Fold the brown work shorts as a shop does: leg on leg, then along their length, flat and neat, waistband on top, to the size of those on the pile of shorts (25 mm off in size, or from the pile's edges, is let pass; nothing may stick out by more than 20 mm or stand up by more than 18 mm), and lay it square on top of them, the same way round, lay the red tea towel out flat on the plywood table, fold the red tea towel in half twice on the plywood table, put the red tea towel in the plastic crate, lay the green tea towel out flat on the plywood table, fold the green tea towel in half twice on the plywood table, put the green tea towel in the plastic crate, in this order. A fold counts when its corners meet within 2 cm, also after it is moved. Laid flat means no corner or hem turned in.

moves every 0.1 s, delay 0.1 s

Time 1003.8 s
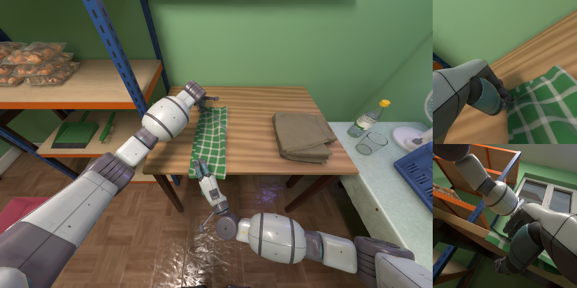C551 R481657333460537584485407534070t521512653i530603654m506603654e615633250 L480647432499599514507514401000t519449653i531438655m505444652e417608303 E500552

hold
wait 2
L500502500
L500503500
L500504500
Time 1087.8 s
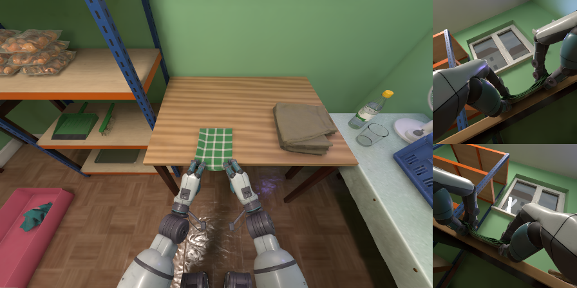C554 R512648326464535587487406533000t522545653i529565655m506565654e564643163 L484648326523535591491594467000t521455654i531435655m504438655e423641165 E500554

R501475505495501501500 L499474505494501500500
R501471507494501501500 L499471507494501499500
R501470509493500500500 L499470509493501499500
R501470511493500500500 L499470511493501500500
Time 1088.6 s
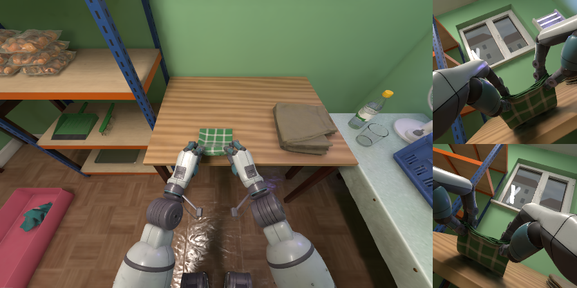C554 R513627333465550579487414549000t522544653i529565655m506565654e585644177 L484627333526551582491586450000t522455654i531435655m504438655e438645168 E500554

R500473517493500500500 L499473517493501500500
R501474518493500500500 L499474518493501500500e521511533
R501476519493500500500 L499475518493500500500e513511537
R500475519494500500500 L499475519494500500500e504511542
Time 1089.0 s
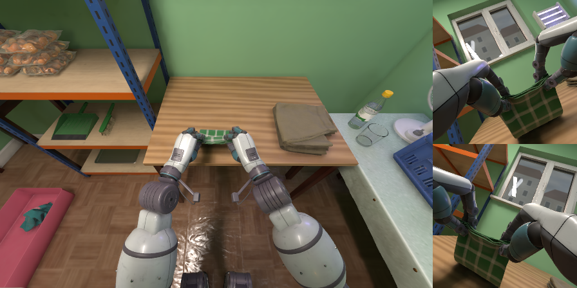C554 R512617340465558574488419557000t522544653i529565655m506565654e597645195 L484617340527558576490581442000t522454654i531435655m504438655e448649179 E500554

R500476520494500500500 L499475520494500500500e498510545
R500476521494500500500 L499476522494500500500e493509549
R500477522494500500500 L499477523494500500500e488507552
R500478523494500500500 L499478523494500500500e484505554
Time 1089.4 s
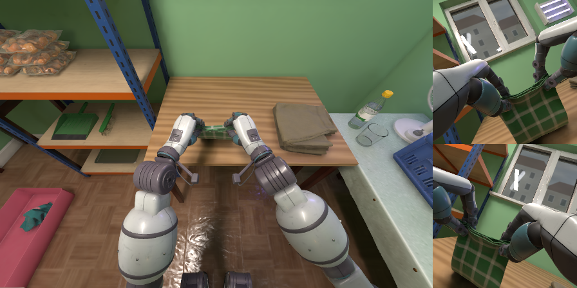C554 R512608348465564569488424564000t522544653i529565655m506564654e604644215 L484608348528565571490575435000t522454654i531435655m504439655e449653196 E500554

R501478524494499500500 L499478523494500500500e480502556
R501479524495499500500 L500479524495500500500e473498557
R502480525496500500500 L501480526496500501500e465494558
R502481527496500500500 L501481528496500501500e459490558
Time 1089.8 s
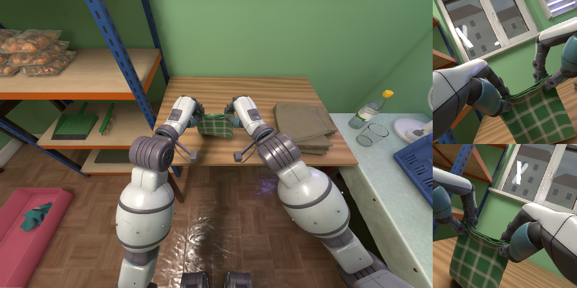C554 R512599357465569563487429569000t522544653i529565655m506564654e607641234 L484599357528570566490570429000t522454654i531435655m504439655e441654218 E500554

R502482530497500500500 L500481530497500500500e457485558
R503483530497500500500 L500483530497500500500e460482554
R503484528497500500500 L501483528497500500500e473483549
R503482523498500500500 L501481523498500500500e489486541
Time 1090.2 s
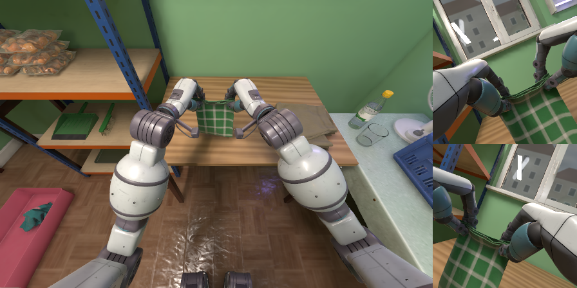C554 R513593368465572560487433573000t522544653i529565655m506564654e607637250 L485593368527573562490567426000t522454654i531435655m504439655e426649241 E500554

R503481518498500500500 L501480518498500500500e499489534
R502478512 L501479512e502490528
R502477508 L500477508e502491525
R502477505 L500477505501499500500e503492523
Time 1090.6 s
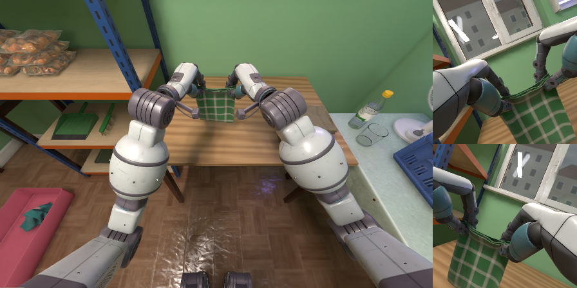C554 R514585375465573558487434574000t522544653i529565655m506564654e606632262 L485585375527575561490565425000t522454654i531435655m504439655e423644255 E500554

R502475505501500500500 L500474504e503491523
R502473504 L501473504e504489524
R502471504501500500500 L501471504501500501500
R502470504 L500471504
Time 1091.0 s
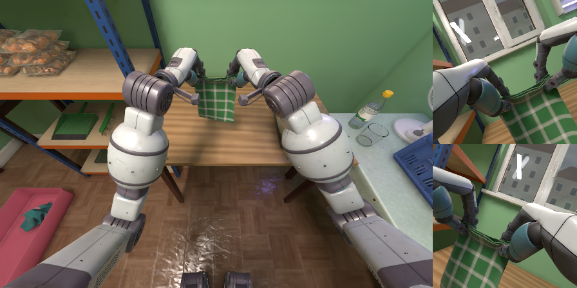C554 R514574377465573559487434574000t522544653i529565655m506564654e606628270 L486574377527574561491566425000t522454654i531435655m504439655e425641265 E500554

R502470503501500500500 L500469503e486480530
R502468503 L500468502501500500500e480476531
R501466502501500500500 L499466502e487477531
R501467501 L499467502501499500500e499481528
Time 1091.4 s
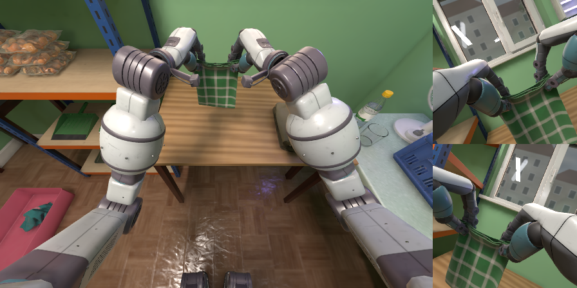C554 R515562378465572560487433573000t522544653i529565655m506564654e605622278 L486562378526574562490566426000t522454654i531435655m504439655e422634276 E500554

R502469501501500500500 L501469501
R502474501 L501474500
R501479500 L500479500
R501487500 L499487500501500500500
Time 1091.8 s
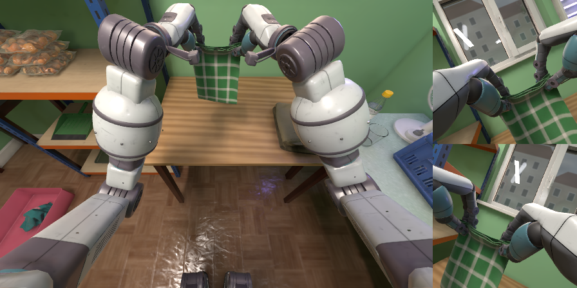C554 R515551378465571561487432572000t522544653i529565655m506564654e604616287 L486550378526573563491567426000t522454654i531435655m504439655e422627286 E500554

R501494500 L499494500
R501498501
hold
hold
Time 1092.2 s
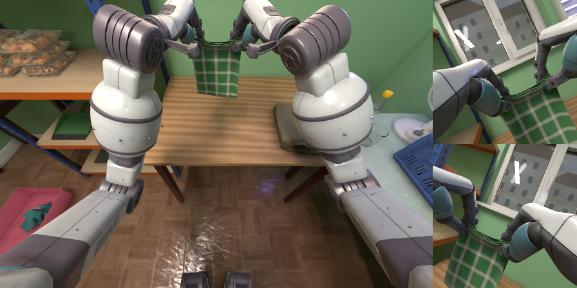C554 R515548378465571560487432573000t522544653i529565655m506564654e604614289 L486548378526573564491567427000t522454654i531435655m504439655e423625289 E500554

hold
hold
hold
hold
